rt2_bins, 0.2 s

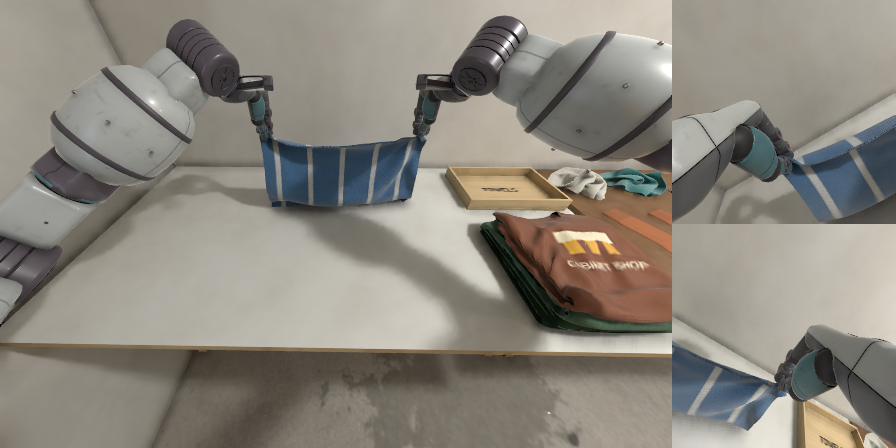R 889 -234 273, 28 -1 -96, 96 -2 28, 0, tips 19 56 151, 31 64 155, 6 62 152. L 896 197 271, 29 -1 -96, -96 2 -29, 0, tips 20 -46 153, 31 -62 155, 8 -61 154. Base. Head 0 42. Camera 244 1 505, 74 0 -67, 0 -100 0

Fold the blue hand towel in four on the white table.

0 113 128 115 128 125 127 255 128 128 128 128 128 128 128 128 128 113 129 116 128 124 128 255 128 128 128 128 128 128 128 128 128 128 128 128 128 128
